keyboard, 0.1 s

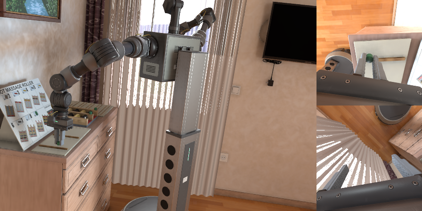R 154 254 2379, 0 100 0, -64 0 -77, 110. L -403 547 1311, -1 100 0, -93 -1 35, 17. Base. Camera 601, 3 24 97, 99 -11 0

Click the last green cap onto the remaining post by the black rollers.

L> d1 r11 w19 x17
